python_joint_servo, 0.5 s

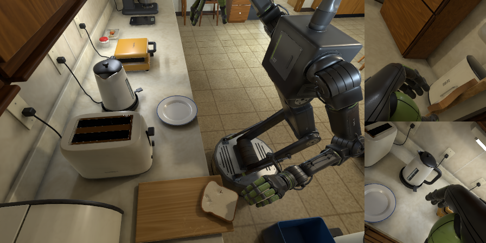R joints 133 26 -87 99 -83 95 -107, 423 -53 371, 0 0 -100, 100 0 0, 96, tips 15 -12 123, 21 106 124, 4 106 125, -13 107 122, -28 104 102. L joints -36 17 31 116 33 16 -2, 364 481 33, 88 30 -37, -35 -12 -93, 41, tips 15 -19 124, 21 -74 125, 4 -75 125, -13 -76 122, -27 -78 109. Torso joints 431. Camera 599 645 636, -7 -64 -77, -99 10 1
right.servo_j([2.324, 0.459, -1.510, 1.723, -1.457, 1.662, -1.868])
right.gripper.move(0.096)
right.move_thumb(0.015, -0.012, 0.123)
right.move_index(0.021, 0.106, 0.124)
right.move_middle(0.004, 0.106, 0.125)
right.move_ring(-0.013, 0.107, 0.122)
right.move_little(-0.028, 0.104, 0.102)
left.servo_j([-0.629, 0.298, 0.542, 2.025, 0.572, 0.274, -0.039])
left.gripper.move(0.041)
left.move_thumb(0.015, -0.019, 0.124)
left.move_index(0.021, -0.074, 0.125)
left.move_middle(0.004, -0.075, 0.125)
left.move_ring(-0.013, -0.076, 0.122)
left.move_little(-0.027, -0.078, 0.109)
torso.move(0.431)

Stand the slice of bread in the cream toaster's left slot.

right.servo_j([2.325, 0.458, -1.511, 1.723, -1.457, 1.663, -1.868])
left.servo_j([-0.430, 0.296, 0.422, 1.722, 0.486, 0.662, -0.056])
left.move_little(-0.027, -0.077, 0.109)
